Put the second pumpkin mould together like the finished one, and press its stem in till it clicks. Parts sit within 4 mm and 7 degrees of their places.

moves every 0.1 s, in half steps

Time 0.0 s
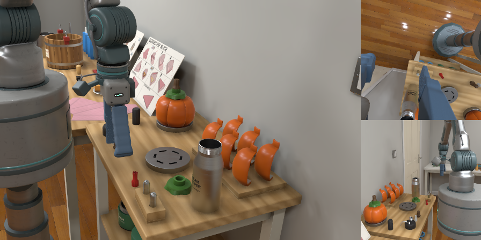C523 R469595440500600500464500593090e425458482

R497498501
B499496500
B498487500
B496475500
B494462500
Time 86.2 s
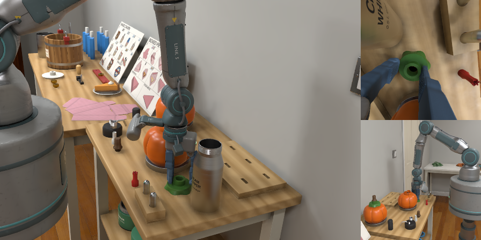C523 R504649487500600500401500516049e482492480

R498498499500500500460
R498498499500500500465
hold
hold
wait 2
R498476499
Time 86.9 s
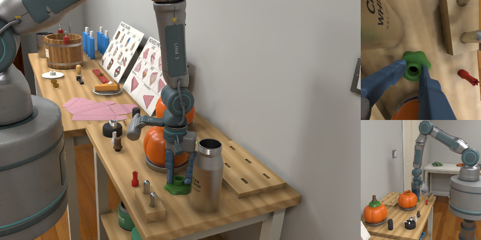C523 R504649487500600500401500516035e482492480

R497448501
R499414504
R497392508500502500500
R497378516500508500500
R494378530500512500500
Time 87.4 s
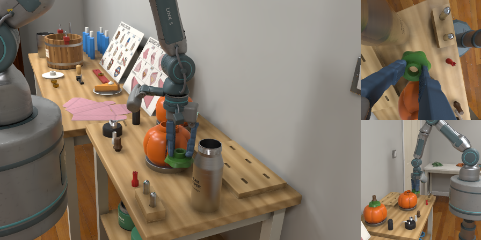C523 R504624489501600500402501519035e469475478

R488390553500520500500
R483408579500530500500
R479442603500538500500
R475472614501542503500
R477494608502540501500
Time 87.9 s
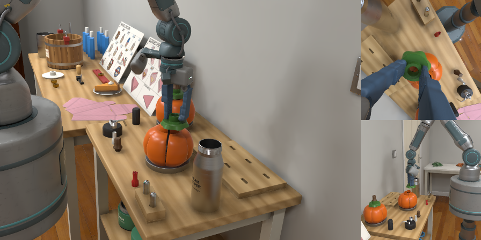C523 R499608513500600499412501548035e454464485

R481504591502536501500
R485518554502522501500
R492526523503510499500
R499520504503502499500
hold
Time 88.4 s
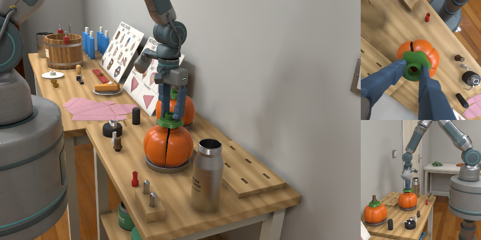C523 R497612523500600499420501560035e454468493

hold
hold
hold
R499498497
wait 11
R499498496
R499500496
R499504497
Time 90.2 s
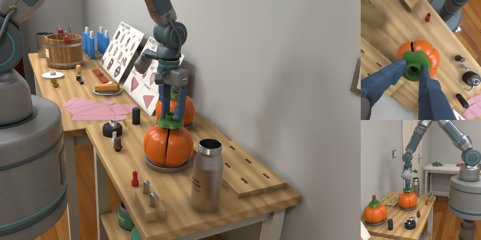C523 R497613523500600500420500560035e454469493

R498504499
R498506499
R498504499
R495500502
R494496506
